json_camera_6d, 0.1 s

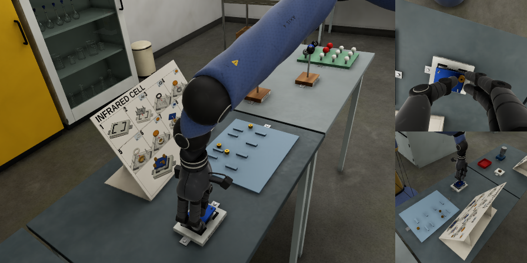R 1 212 791, 5 80 59, -40 56 -72, 13, tips 0 -18 177, 15 17 179, -15 17 178. Camera 684, -10 -82 -57
{"arm": {"position": [0.001, 0.212, 0.791], "rotation": [0.914, 0.206, -0.351, -0.404, 0.559, -0.724], "gripper": 0.013, "thumb": [0.000, -0.018, 0.177], "index": [0.015, 0.017, 0.179], "middle": [-0.015, 0.017, 0.178]}}

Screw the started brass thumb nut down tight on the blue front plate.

{"arm": {"position": [-0.003, 0.215, 0.790], "rotation": [0.998, -0.014, -0.056, -0.036, 0.592, -0.805], "gripper": 0.013, "thumb": [0.000, -0.018, 0.176], "index": [0.015, 0.017, 0.179], "middle": [-0.015, 0.016, 0.178]}}
